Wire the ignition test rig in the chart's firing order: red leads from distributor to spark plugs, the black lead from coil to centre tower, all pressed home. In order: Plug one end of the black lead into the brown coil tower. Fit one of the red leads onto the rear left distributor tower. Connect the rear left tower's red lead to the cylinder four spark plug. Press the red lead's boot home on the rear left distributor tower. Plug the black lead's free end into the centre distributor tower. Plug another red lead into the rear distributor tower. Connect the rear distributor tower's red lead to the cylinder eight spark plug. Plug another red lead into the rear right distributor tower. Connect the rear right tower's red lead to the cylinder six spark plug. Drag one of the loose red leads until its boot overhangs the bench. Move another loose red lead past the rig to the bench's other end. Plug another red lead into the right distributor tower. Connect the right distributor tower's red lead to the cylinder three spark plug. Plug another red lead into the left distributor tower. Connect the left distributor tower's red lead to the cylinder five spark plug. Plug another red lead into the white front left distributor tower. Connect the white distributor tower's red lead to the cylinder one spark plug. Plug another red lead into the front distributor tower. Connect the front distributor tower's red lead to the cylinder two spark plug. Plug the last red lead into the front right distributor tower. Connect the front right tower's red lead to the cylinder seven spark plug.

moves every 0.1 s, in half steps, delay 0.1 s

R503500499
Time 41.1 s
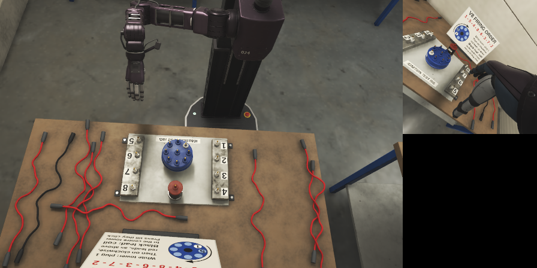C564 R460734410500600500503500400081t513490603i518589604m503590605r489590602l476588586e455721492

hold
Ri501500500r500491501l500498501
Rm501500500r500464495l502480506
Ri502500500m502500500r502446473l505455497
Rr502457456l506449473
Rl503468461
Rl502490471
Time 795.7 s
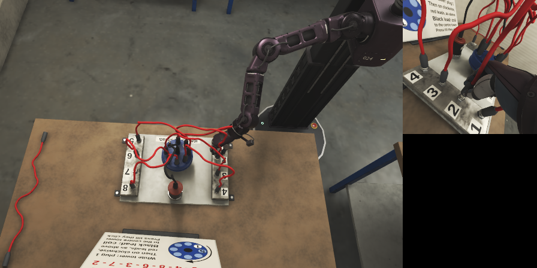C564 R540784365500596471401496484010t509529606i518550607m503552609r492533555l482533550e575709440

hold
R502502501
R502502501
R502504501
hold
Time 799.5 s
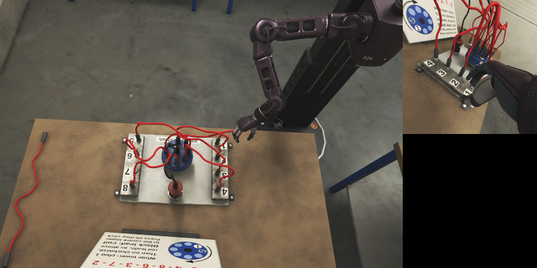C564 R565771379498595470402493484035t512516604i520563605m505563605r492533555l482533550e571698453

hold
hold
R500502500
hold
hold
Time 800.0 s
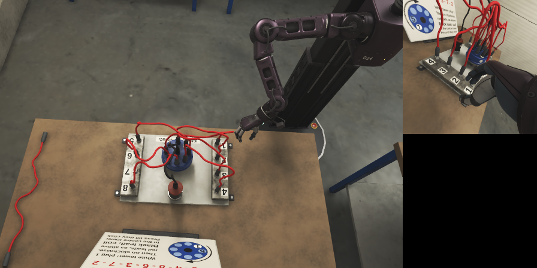C564 R566772380499595470402493484034t512516605i520562605m505563605r492533555l482533550e571699453

hold
R504498526
R502498554
R485496577
R465494583
R436490574e501450560
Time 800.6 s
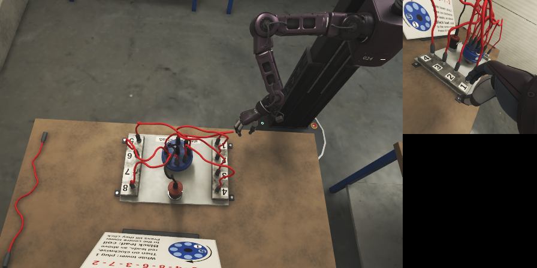C564 R564771390498595470402493484034t513516605i520562605m505563605r492533555l482533550e571691461

R412490559e505458553
R398488546e506464536
R394488540e505470522
R390486534e503482512
R391486532
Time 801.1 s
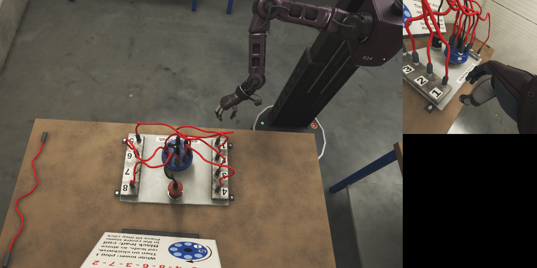C564 R540769404499595470402494484034t513516605i520562605m505563605r492533555l482533550e572682469

R392486530
R399488529
R435490517
R475496506
hold
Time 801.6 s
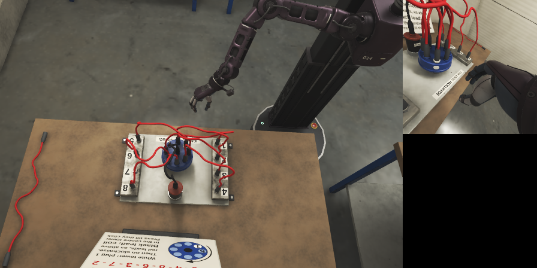C564 R517767410499595470402494484034t513516605i520562605m505563605r492533555l482533550e572682468

hold
hold
hold
hold
R503500497
hold
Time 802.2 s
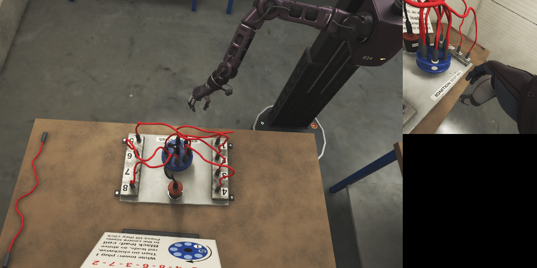C564 R517767410499595470402493484034t513516605i520562605m505563605r492533555l482533550e571682468

hold
hold
B500499500
B500497499
B500493499
B500489498
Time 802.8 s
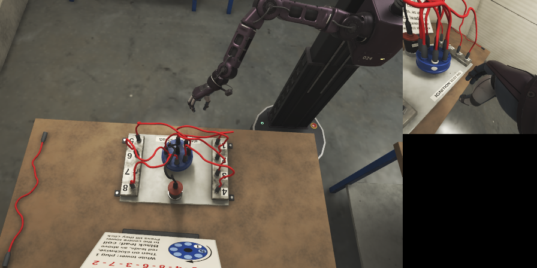C564 R516767410498595470401493484034t513516605i520562605m505563605r492533555l482533550e570683468

B500485497
B500482496
B500478496
B500474496
B500470495
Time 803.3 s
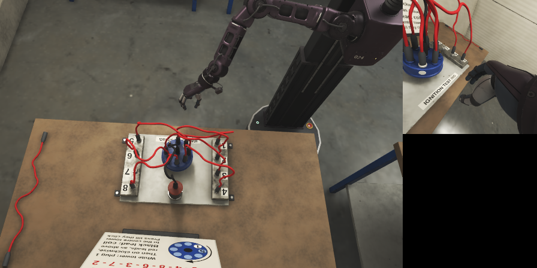C564 R507767412498595470401493485034t513516605i520562605m505563605r492533555l482533550e563683469

B500468494
B500464493
B499461493
B499458492
B500456492
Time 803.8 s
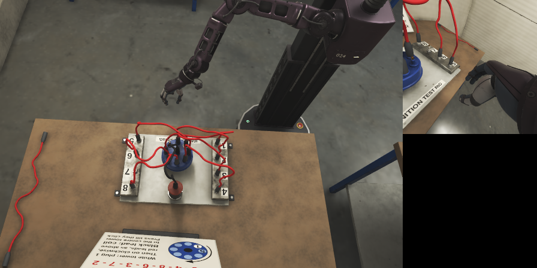C564 R486767417497595470401493488034t513516605i520562605m505563605r492533555l482533550e544683472

B500453491
B499450491
B499448490
B500446490
B500445490
